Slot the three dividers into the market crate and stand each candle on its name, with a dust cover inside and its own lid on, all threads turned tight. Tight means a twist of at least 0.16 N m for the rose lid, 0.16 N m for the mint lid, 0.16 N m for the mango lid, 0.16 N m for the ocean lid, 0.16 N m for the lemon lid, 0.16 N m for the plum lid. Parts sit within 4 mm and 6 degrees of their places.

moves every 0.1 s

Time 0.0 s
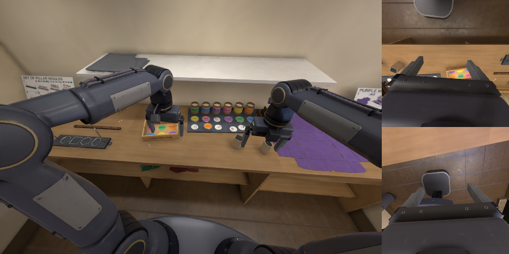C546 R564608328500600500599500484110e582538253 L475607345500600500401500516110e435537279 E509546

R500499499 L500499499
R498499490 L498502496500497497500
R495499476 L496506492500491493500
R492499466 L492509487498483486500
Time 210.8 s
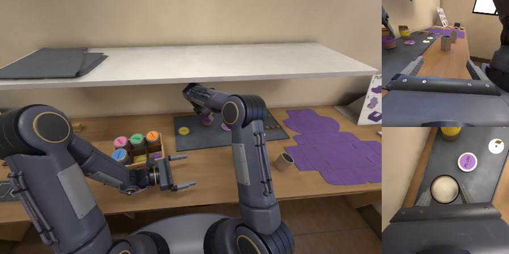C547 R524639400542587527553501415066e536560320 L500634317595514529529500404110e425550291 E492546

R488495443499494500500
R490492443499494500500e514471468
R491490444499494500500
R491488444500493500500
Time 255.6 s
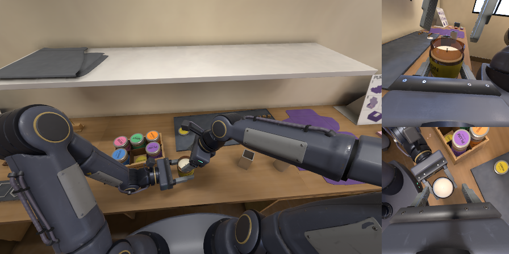C547 R497616318452587510520499598082e575536259 L500634317595514529529500404066e425550292 E492546

R532495523500498495460
R540503528500497494460
R544509531500497493460
R546512532500497493460
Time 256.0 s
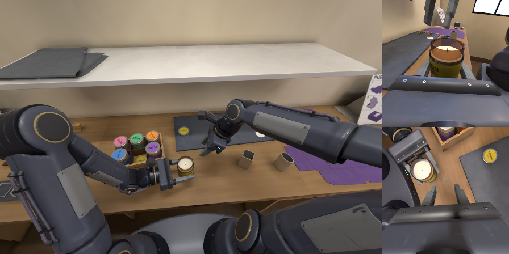C547 R513617331460591508516498599042e575537262 L500634317595514529529500404066e425550292 E492546

R546515532500497493500
R545516532500497493500e518510527
R546516532500497493500
R545516532500497493500
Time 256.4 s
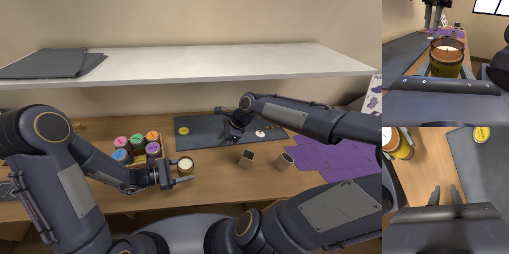C547 R533624345468595506511497599021e582541273 L500634317595514529529500404066e425550292 E492546

R545517531501497493500
R544516531501497493500 L500499499
R546516531500497493500
R546516531499497493500
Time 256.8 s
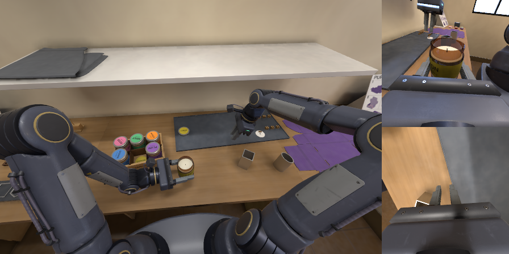C547 R552632359477597504506497600021e588548284 L500634317595514529529500404066e425550292 E492546

R546515529500497493500
R547514528500496493500
R548514527500496493500e513522523
R547514527500497493500e512524523
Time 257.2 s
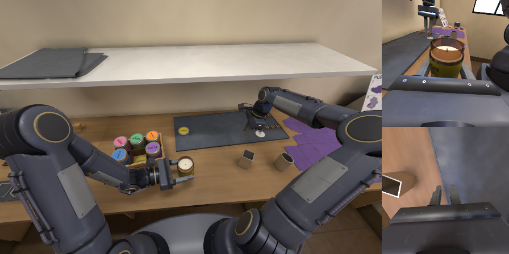C547 R572638371486599502500498600021e593556294 L500634317595514529529500404066e425550292 E492546

R548514527500497493500
R547514526499497493500
R546514525499497493500
R543514523499497494500
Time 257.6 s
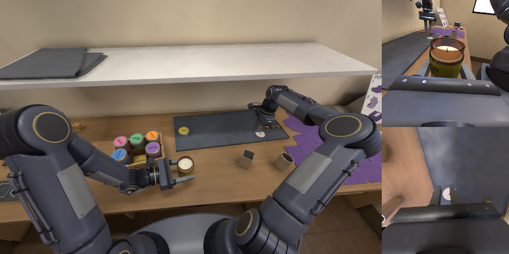C547 R592644382496600500496500600021e597566304 L500634317595514529529500404066e425550291 E492546

R536513520500497495500
R527512515500498496500
R513508507
R503506502
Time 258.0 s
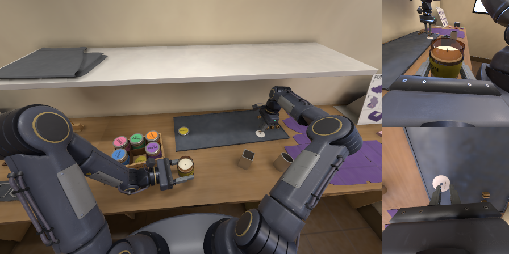C547 R602649387500600499493501600021e597574311 L500634317595514529529500404066e425550291 E492546

hold
hold
hold
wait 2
R500500498501505500500
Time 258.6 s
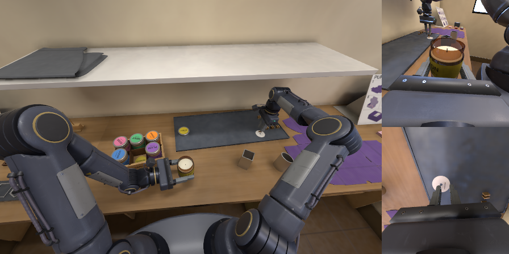C547 R602650387500600500493500600021e597574311 L500634317595514529529500404066e425550291 E492546

R501501498501509500500
R501502498500512500500
R500502499500511500500
R500505499500507500500
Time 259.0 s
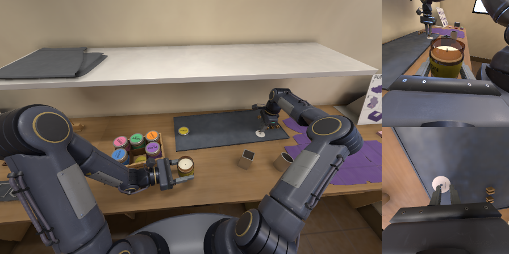C547 R602651387500600500508500600021e597574311 L500634317595514529529500404066e425550291 E492546

R500509498
R500509499
R499506499
R499502499
